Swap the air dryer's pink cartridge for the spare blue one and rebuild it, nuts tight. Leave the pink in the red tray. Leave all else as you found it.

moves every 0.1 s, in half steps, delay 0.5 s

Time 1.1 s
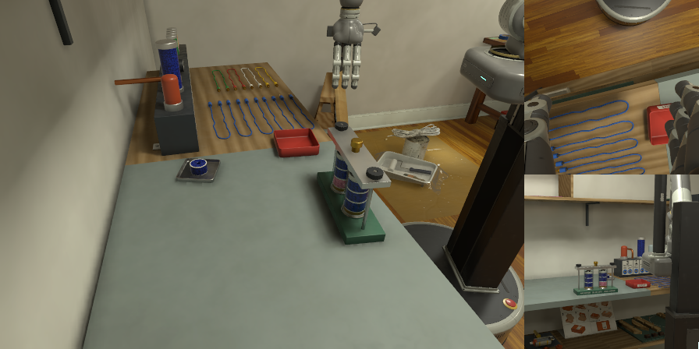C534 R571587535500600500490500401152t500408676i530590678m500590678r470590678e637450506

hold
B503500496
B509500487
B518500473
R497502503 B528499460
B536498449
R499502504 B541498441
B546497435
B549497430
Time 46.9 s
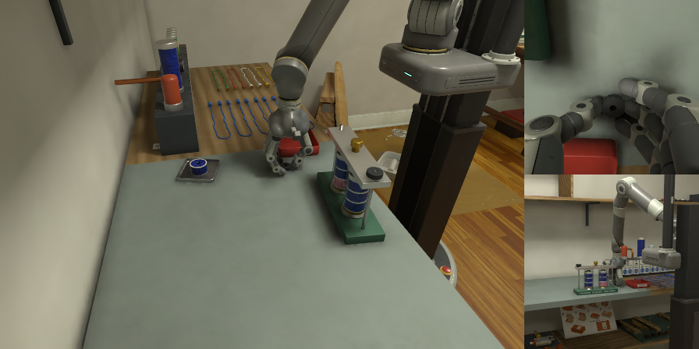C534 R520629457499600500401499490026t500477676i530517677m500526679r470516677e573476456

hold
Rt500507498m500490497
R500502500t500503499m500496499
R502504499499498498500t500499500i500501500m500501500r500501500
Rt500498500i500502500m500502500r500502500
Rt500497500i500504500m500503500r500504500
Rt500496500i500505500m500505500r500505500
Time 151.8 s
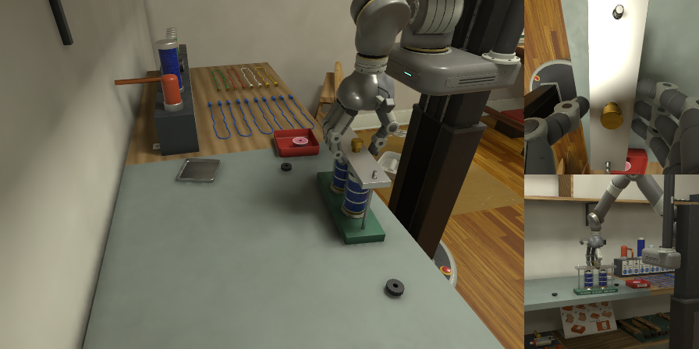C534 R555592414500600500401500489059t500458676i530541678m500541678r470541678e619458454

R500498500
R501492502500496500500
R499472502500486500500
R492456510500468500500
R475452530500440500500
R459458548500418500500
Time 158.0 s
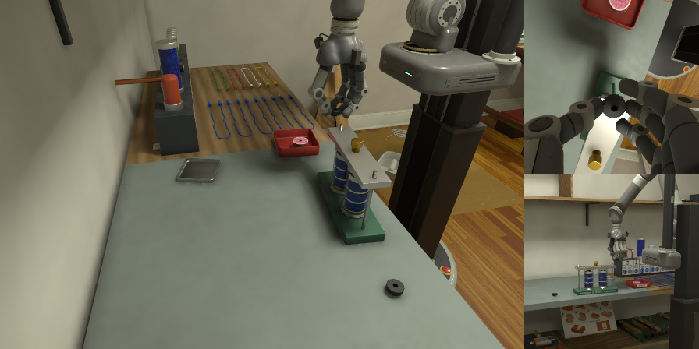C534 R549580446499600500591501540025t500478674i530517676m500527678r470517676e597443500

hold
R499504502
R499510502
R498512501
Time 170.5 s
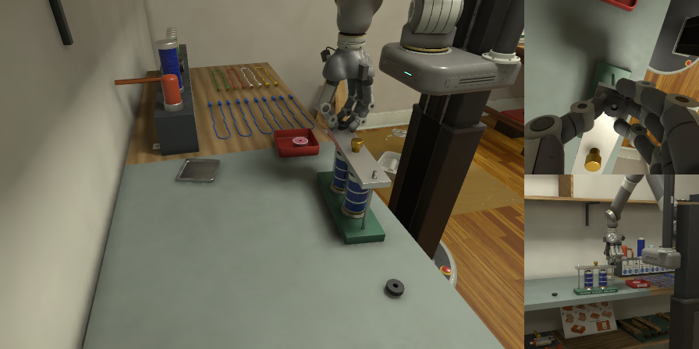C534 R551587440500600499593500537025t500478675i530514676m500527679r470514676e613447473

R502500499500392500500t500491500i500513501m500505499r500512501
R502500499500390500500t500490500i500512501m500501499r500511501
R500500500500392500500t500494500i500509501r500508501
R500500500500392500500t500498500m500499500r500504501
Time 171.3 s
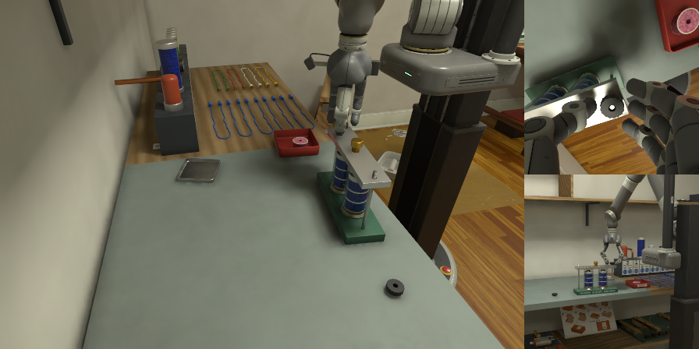C534 R552587441500600500520500598042t500467675i530528677m500533678r470528677e610447476

R502500499500396500500
R502500499500396500500
R501500502499396498500
R499500502499396498500
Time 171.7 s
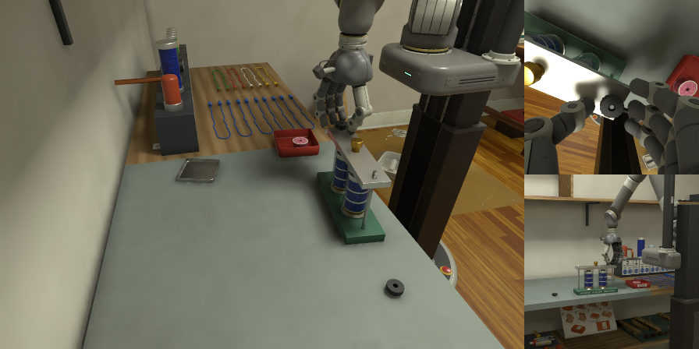C534 R552587441500600500442500582043t500466675i530531678m500532678r470531678e606446480

R499498502500398500500
R501498502500398500500
R501500502500396500500
R500502500500396500500
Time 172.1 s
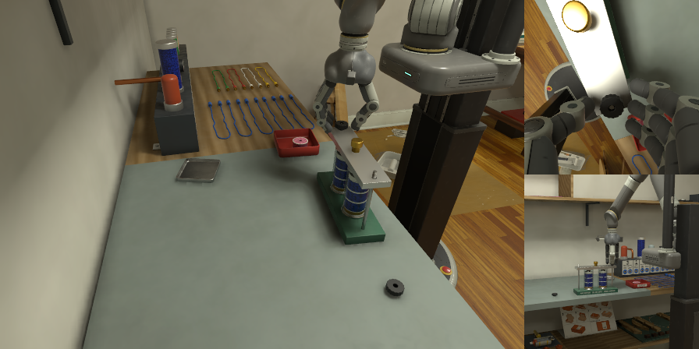C534 R552587441500600500401500515043t500466675i530531678m500532678r470531678e604445483

R498500501499396498500
R498500501499396498500
R498500501500396500500
R500500500500396500500
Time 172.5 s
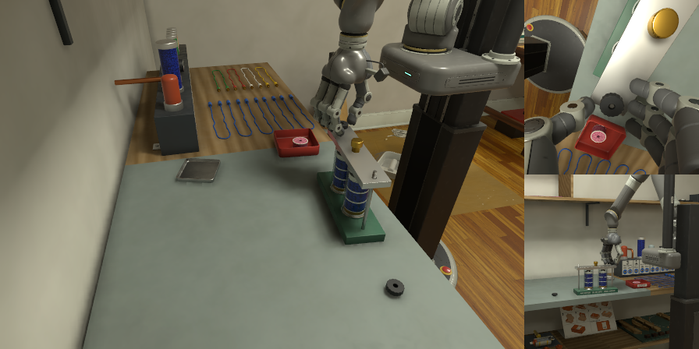C534 R552587441500600500420500440043t500466675i530531678m500532678r470532678e601445486

R500500500500398500500
R498500501500398500500e493500504
R500500500500406500500
R502500499500444500500
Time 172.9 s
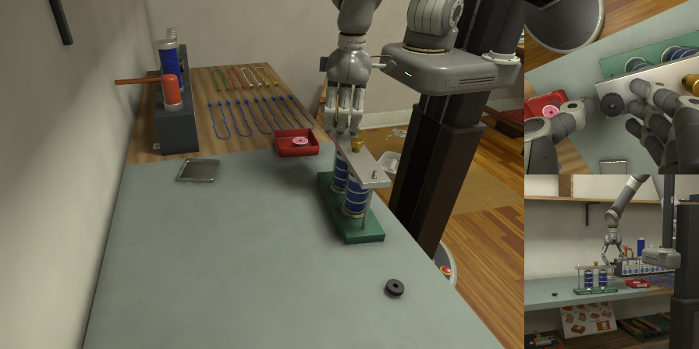C534 R552587441500600500488500401043t500466675i530531678m500532678r470532678e598445489

hold
hold
Ri500499500
R498500501500502500500t500508500i500491500m500491500r500491500
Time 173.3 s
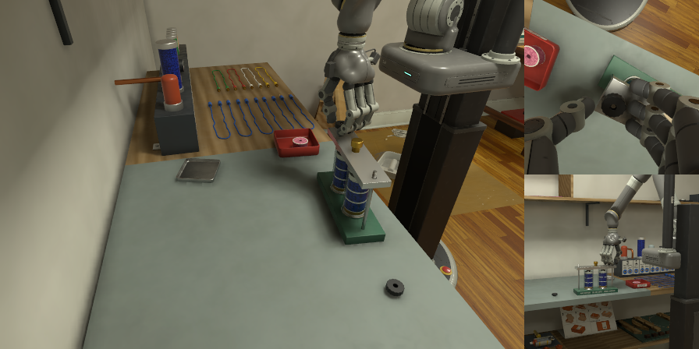C534 R551587441500600500562500421043t500466675i530531678m500532678r470532678e596445491

R498500501500506500500t500511500i500489500m500488500r500489500
R498500501500518500500t500511500i500495500r500490500
R500498500500536500500t500504500i500495500m500501500r500495500
R499500502500566500500t500499500i500499500m500498499r500501500
R499500502500592500500t500505498i500497499m500494498r500499499
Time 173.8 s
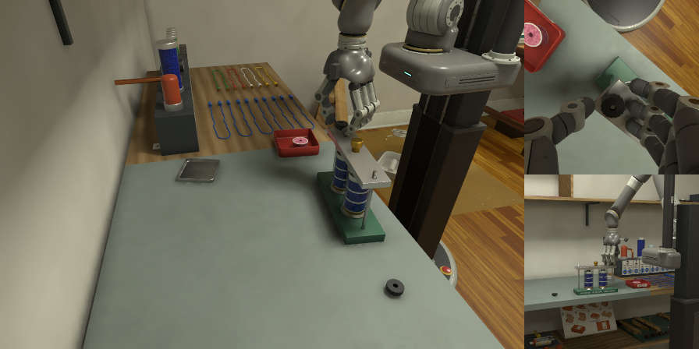C534 R552587441500600500573500432043t500466675i530531678m500532678r470532678e596445491

R502500501500602500500t500511496i500495498m500490497r500496498
R502500501500602500500t500515495i500493498m500488497r500493498
R502500499500604500500
R501500498500604500500m500488497r500496499
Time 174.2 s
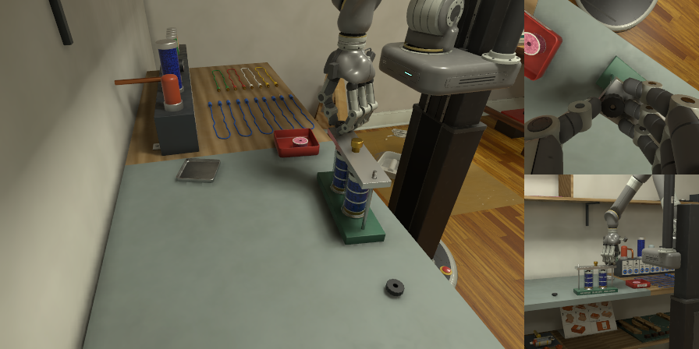C534 R552587441500600500563500422028t500475676i530522678m500526679r470521678e596445491

R501500498500604500500i500498499m500487496
R501500496500604500500t500513496r500498500
R501500496500602500500
R499500496500602500500i500499500
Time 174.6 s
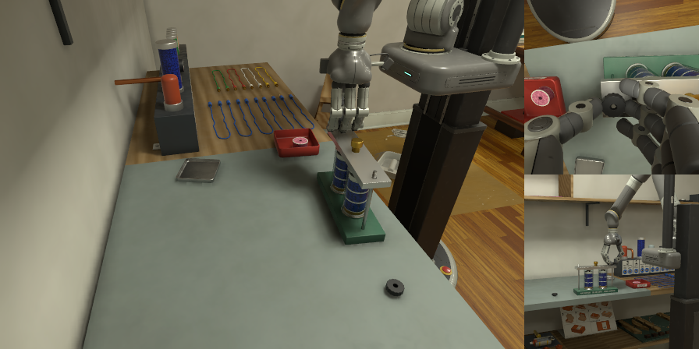C534 R552587442500600500493500400025t500477675i530517677m500526678r470518676e598445489

R499500496502604499500
R497500497502604499500t500512496m500487497
R497500497501604502500t500511496i500501500m500488497r500501500
R495500497501604502500t500510496
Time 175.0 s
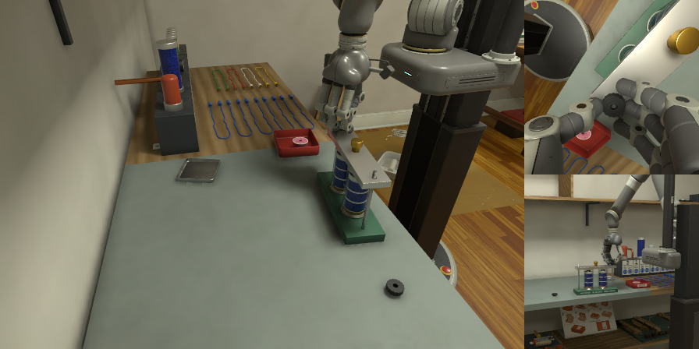C534 R552587442500600500424500436025t500478675i530514675m500526679r470514675e601445487

R495500497500604500500t500509497i500502501m500489497r500502501e516502481
R495500497500604500500
R496500499500604500500
R494500500501606502500
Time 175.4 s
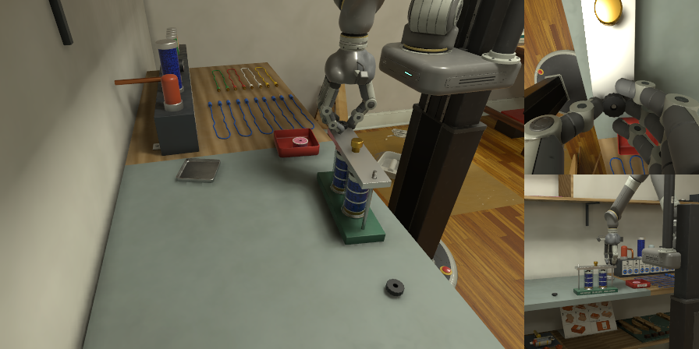C534 R553587441501600500400501509025t500478675i530513675m500526679r470513676e603445484

R494500500501608502500
R494500502500608500500i500499500m500488497
R494500502500610500500
R495500503500610500500
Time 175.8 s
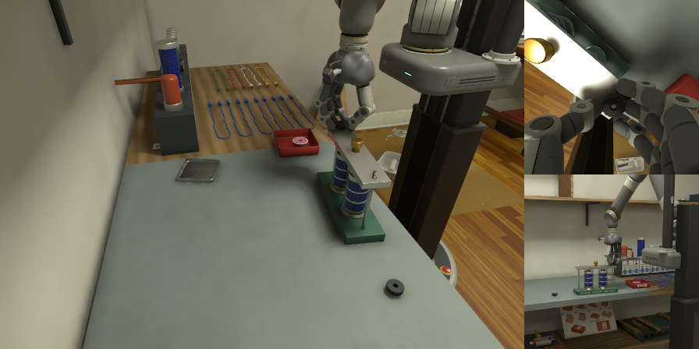C534 R552587440501600500437500578025t500477675i530515676m500526679r470515676e606446480

R497500503501608502500t500509497m500489497
R497500505501610502500t500508497i500501500
R497500505500596500500
R499500502500552500500
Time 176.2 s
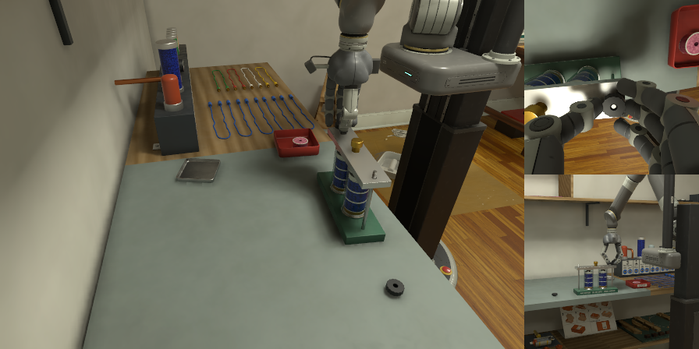C534 R552587440500600500514500599025t500477675i530515676m500526679r470515677e609447477

R499500502500516500500
R499500502500502500500
hold
Rt500505498m500492498
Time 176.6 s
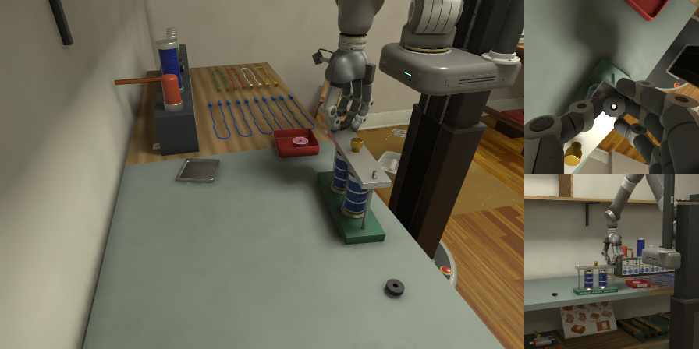C534 R551587440500600500583500555025t500477675i530514676m500526679r470515677e613448472

R501500504500498500500t500501500m500498500e506502492
R501500504500494500500t500499500i500501500m500501500r500501500e510504489
R501500502500484500500t500498500i500503500m500502500r500503500e508504492
R501502502500466500500t500497500i500504500m500504500r500504500
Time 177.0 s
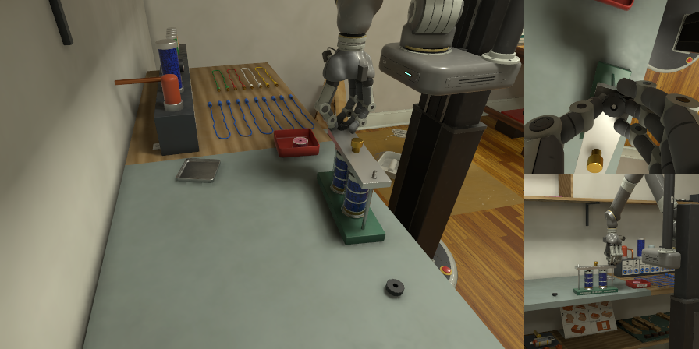C534 R551587440500600500594500534025t500477675i530515676m500526679r470515677e614448470

R502502499500432500500t500495499i500508500m500505499r500508500
R502500499500406500500t500490500i500512501m500506499r500513501
R500498500500396500500i500511501
R500498500500394500500t500495500i500508501m500500499r500508501
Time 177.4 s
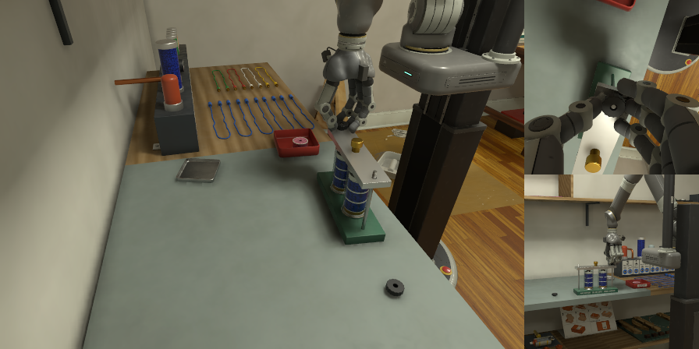C534 R551587441500600500593500537028t500476676i530515676m500528679r470515677e615449469

R500500500500394500500t500499500i500504501m500498500
R502500499500394500500
R502500499500394500500
R501500502500394500500m500499500
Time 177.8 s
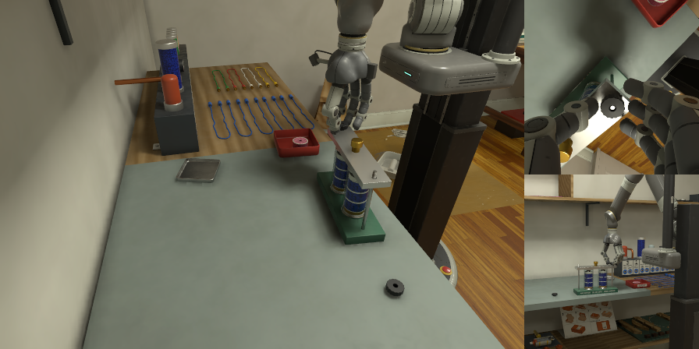C534 R552588441500600500559500581041t500469676i530525677m500533678r470526677e613448472

R501500502500396500500
R500500500499396498500
R500500500499394498500
R501500502500394500500
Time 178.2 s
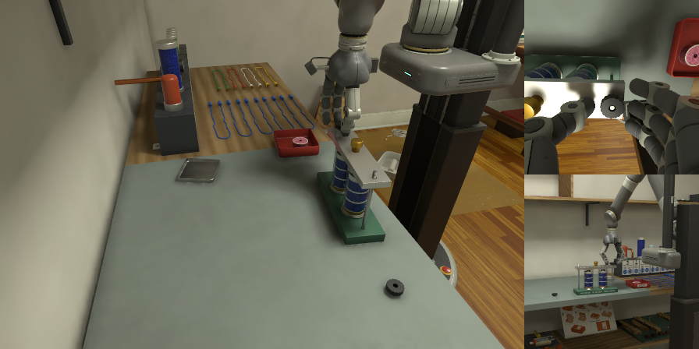C534 R552588441500600501481499598043t500466676i530531678m500532678r470531678e609447477

R501498502500394500500
R501498502499394498500
R501500502499394498500
R500500500500396500500
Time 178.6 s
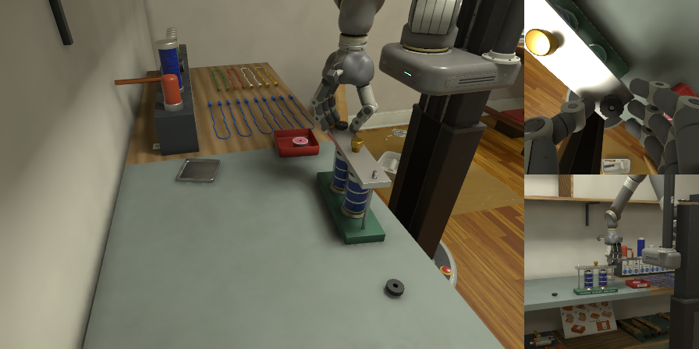C534 R552588441500600500416500554042t500466676i530531678m500532678r470531678e606446480

R500500500500398500500
R501500502500398500500
R499500502500400500500
R498500501500400500500
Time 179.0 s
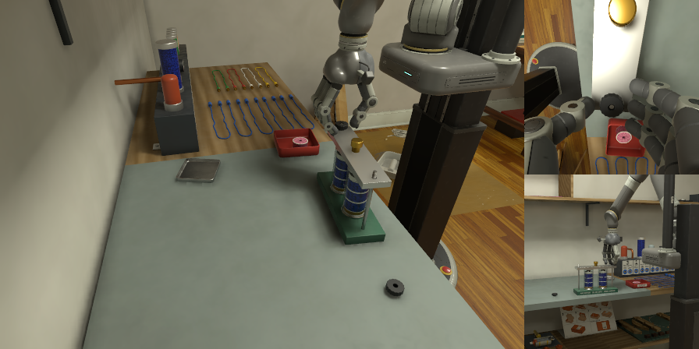C534 R552588441500600500403500475042t500466676i530531678m500532678r470531678e603445484

R498500501500400500500
R498500501500400500500
R500500500499400498500
R500500500499402498500e493502504
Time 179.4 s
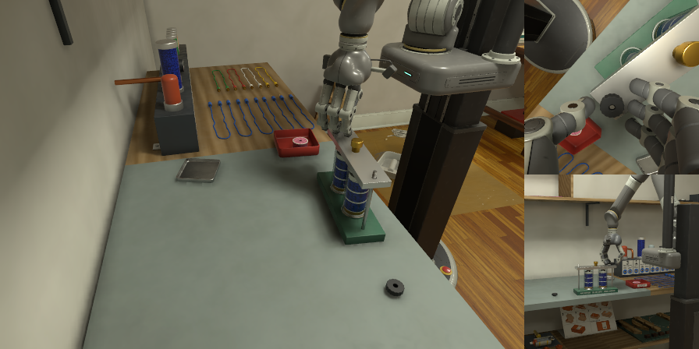C534 R552588441500600500450500414042t500466676i530531678m500532678r470531678e600445486

R498500501500434500500
R500500500501474502500
hold
hold
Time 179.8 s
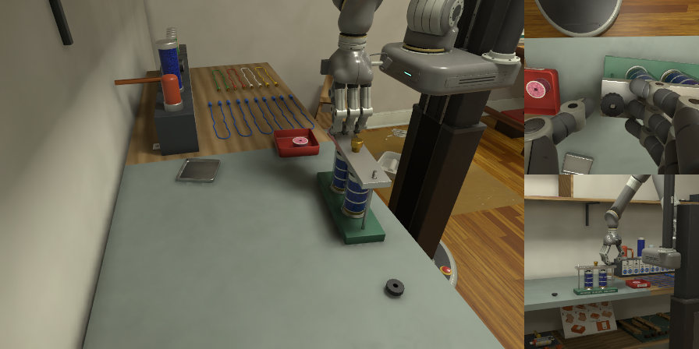C534 R552588441500600500524500403042t500466676i530531678m500532678r470531678e598445489

R500500500500504500500t500502500i500498500m500497500r500498500
R500500500500506500500t500510500i500489500m500489500r500490500
R500500500500518500500t500511500i500489500m500488500r500489500
R501500502500536500500t500502500i500499500m500498500r500499500
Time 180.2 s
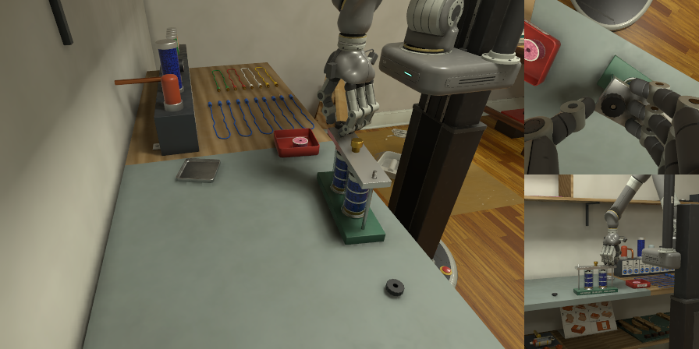C534 R551588441500600500560500420042t500466676i530531678m500532678r470531678e597445490

R499500502500564500500t500503498i500501499m500498498r500501499
R499500502500588500500t500508496i500499498m500495497r500499498
R501500502500600500500t500512495i500495498m500492497r500495498
R502500501500602500500t500510497
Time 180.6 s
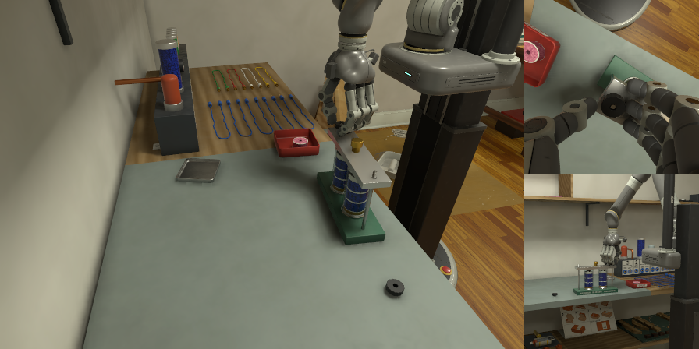C534 R551588441500600500557500418032t500471676i530525678m500526679r470526678e597445490

R504498499500602500500t500510497i500496499m500490497r500496499
R501498498500602500500i500497500r500497500
R501500498500602500500t500510497i500497500m500489497r500497500
R501498496500602500500t500511497
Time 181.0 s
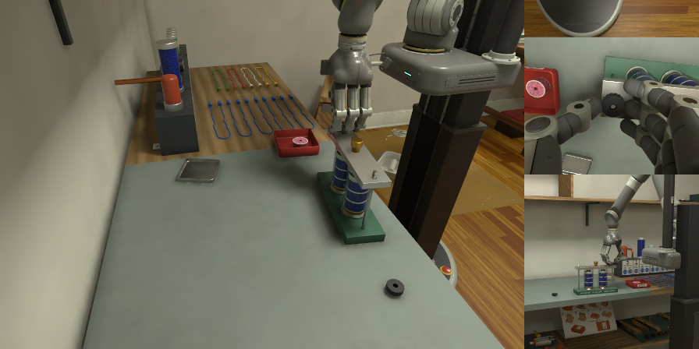C534 R551588441500600500506500400027t500476674i530523677m500526678r470523677e598445488

R501498496500602500500i500498500m500488498
R499500496500602500500r500499500
R499500496500602500500t500512496i500498500r500498500
R497500497500604500500m500487497
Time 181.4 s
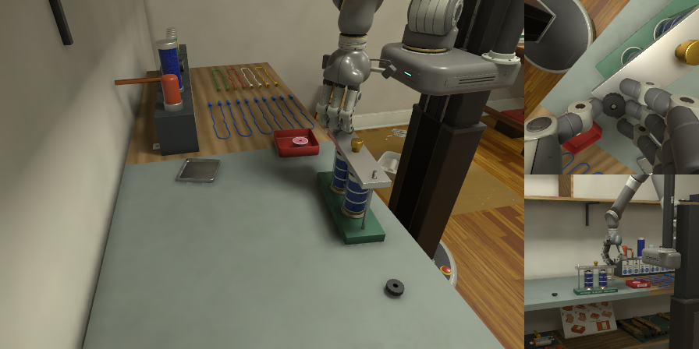C534 R552588442500600500434500425026t500477674i530518676m500526678r470519676e601445486

R497500497501606502500t500513496m500487496
R495500497501608502500r500499500
R495500497500608500500i500499500e515504479
R495500497500606500500m500486496
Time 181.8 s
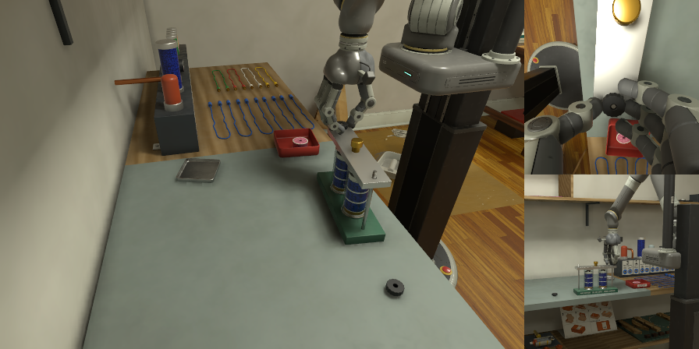C534 R552588441501600500400501493026t500477675i530516676m500526679r470517676e603445484

R494500500500606500500
R494500500500606500500
R494500502501608502500
R494500502501608502500
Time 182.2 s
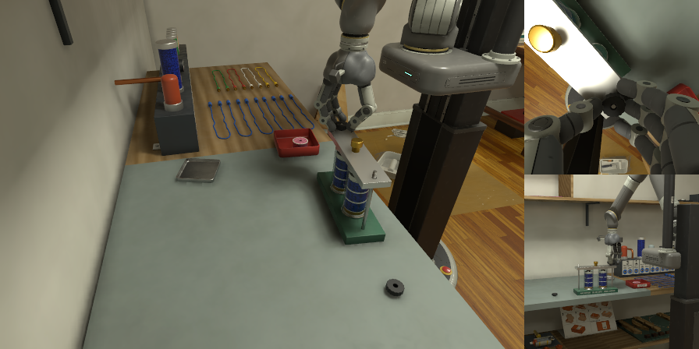C534 R553588441500600500427500568025t500477675i530515676m500526679r470515676e605446481

R495500503500606500500
R495500505500606500500
R495500505500608500500
R497502505500608500500e528512466
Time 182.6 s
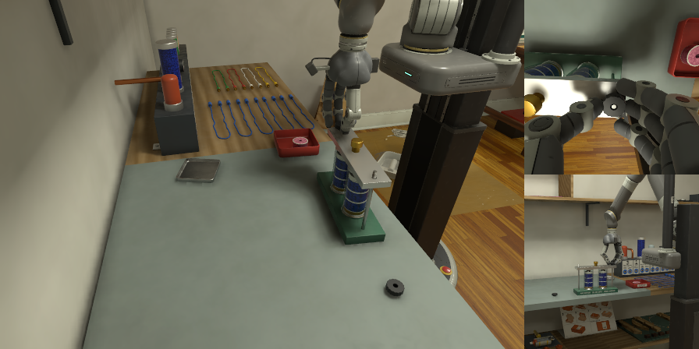C534 R552588440501600500500500600025t500477675i530514676m500526679r470515676e609447477

R497500505500582500500
R499500504502538501500
hold
R499500504500500500500
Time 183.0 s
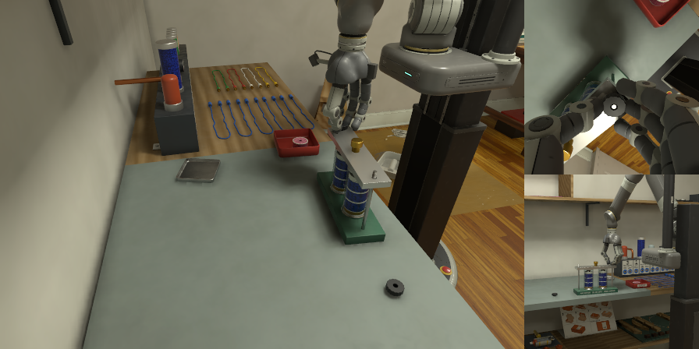C534 R551588440500600500573500568025t500477675i530514676m500526679r470515676e612448473

hold
hold
R501500502500500500500
hold
